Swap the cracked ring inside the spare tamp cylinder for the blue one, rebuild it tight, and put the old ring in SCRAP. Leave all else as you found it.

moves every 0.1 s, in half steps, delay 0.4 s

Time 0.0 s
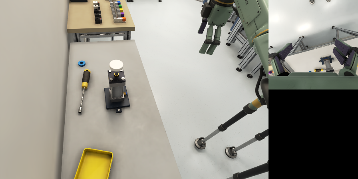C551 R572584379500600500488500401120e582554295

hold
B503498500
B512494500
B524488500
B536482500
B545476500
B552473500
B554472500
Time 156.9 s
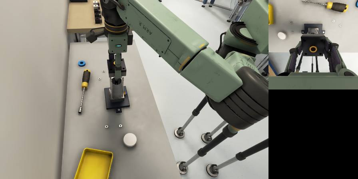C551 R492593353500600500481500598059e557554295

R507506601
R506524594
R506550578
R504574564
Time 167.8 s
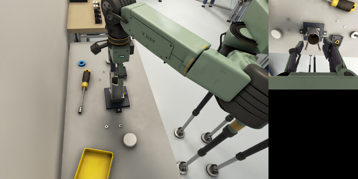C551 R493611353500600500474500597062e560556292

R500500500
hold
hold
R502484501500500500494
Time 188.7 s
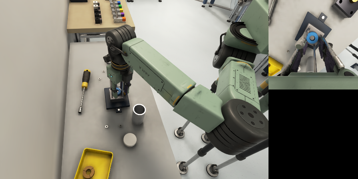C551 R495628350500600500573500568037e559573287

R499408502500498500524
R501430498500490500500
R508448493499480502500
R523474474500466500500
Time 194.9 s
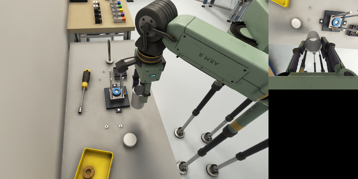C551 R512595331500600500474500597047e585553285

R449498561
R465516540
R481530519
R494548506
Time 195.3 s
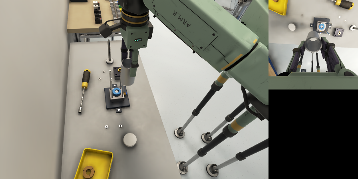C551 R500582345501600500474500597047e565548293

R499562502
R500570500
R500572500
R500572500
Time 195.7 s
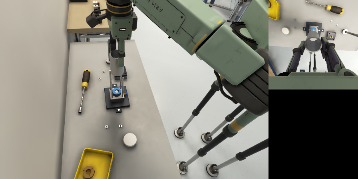C551 R493586353500600500474500597047e559550296

R500566500
R500554500
R500536500
R502518501
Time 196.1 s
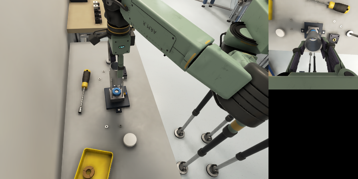C551 R493600353500600500474500597047e559554293

hold
hold
hold
R498500499
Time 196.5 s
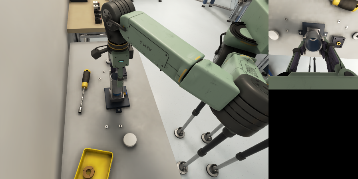C551 R493612353500600500474500597047e559560291

R498502499
R500506500
R502508501
R500510500
R500510500
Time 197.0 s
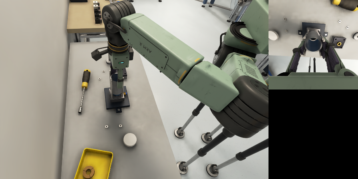C551 R493613353500600500474500597047e559560291

R500510500
R500508500
R500508500
R500508500
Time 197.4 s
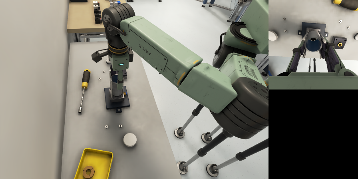C551 R493615353500600500474500597047e559561291

R500506500
hold
hold
R500500500500500500515
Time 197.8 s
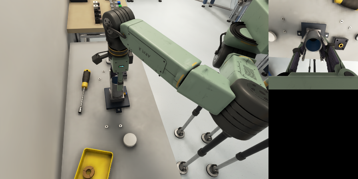C551 R493617353500600500474500597047e558562291

hold
hold
hold
hold
hold
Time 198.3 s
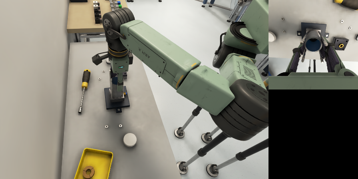C551 R493617353500600500474500597049e558562291

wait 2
R500476500
R500450500
R501428498
R500418500500500500460
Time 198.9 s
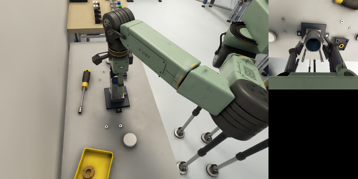C551 R493617353500600500474500597062e558562291

R499430502500504500500
R499454506501508498500
R494472524501520498500
R487482550500532500500
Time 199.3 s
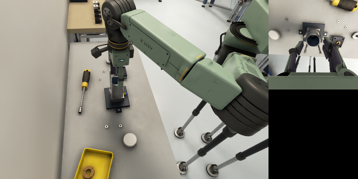C551 R493608353500600500474500597062e559558292

R480490580498536499500e437502541
R475496600498536499500
R471500612500536500500
R471502616501536503500
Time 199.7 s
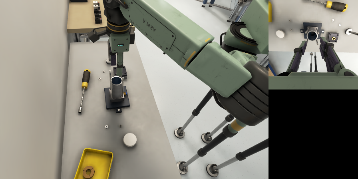C551 R492596357500600501485499599034e555553296

R472506619501536503500
R472512615500534500500
R474518607502536501500
R476526594502536501500
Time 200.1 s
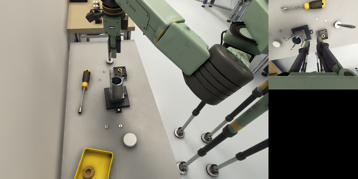C551 R486595379501600500512500599022e538553311

R483530561501536503500
R491530534501534503500
R496518512502520501500
hold
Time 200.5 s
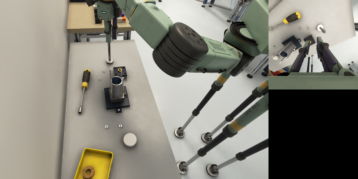C551 R481597400501600500536500593022e528554325

hold
hold
R500502500
R499506502
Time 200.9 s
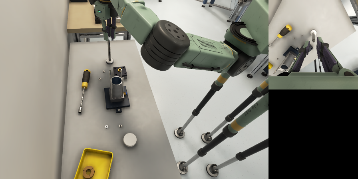C551 R479603410500600500556500583022e522558332

R499510502
R499510502
R500510500
R500510500
R498508499
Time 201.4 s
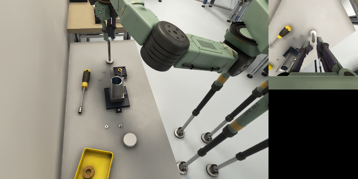C551 R479603410500600500556500583022e522558332

hold
hold
hold
R500520500
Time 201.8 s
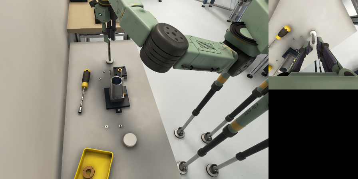C551 R479606410500600500556500583022e522559332

R500542500
R500556500
R502558501
R502548501
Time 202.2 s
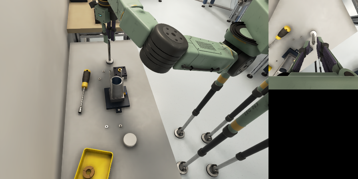C551 R479607410500600500556500583022e522560332

R500534500
R498516499
hold
hold
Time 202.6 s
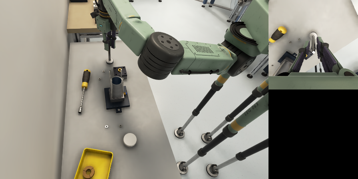C551 R479619410500600500556500583022e521565330

R502498501500500500486
hold
hold
hold
hold
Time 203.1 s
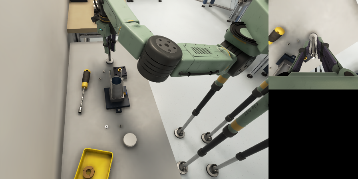C551 R479621410500600500556500583022e520566330

hold
R500500500500500500497
R500500500500500500497
R500500500500500500497
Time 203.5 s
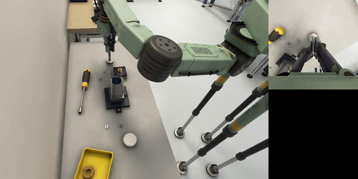C551 R479621410500600500556500583010e520566330

hold
hold
hold
hold
